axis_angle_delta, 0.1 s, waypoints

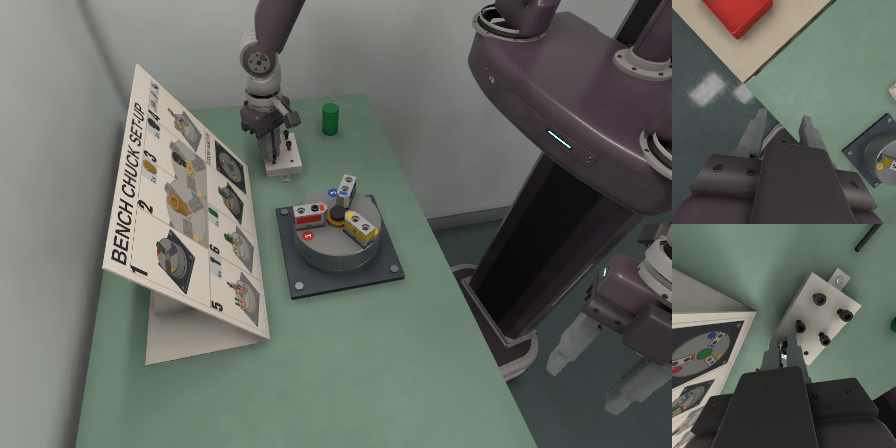R 500 -297 50, 1 1 -100, -86 -51 -1, 12. L 337 347 230, 31 17 -94, 49 -87 0, 48. Base. Camera 633 372 624, -26 -58 -77, -93 37 4

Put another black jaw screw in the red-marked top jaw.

right position: 0.1 0.0 0.1; rotation: -0.38 0.92 0.01 0.4; gripper: 0.0
left position: 0.0 0.0 0.0; rotation: 0.12 0.57 -0.81 0.4
base: -0.1 0.0 0.0
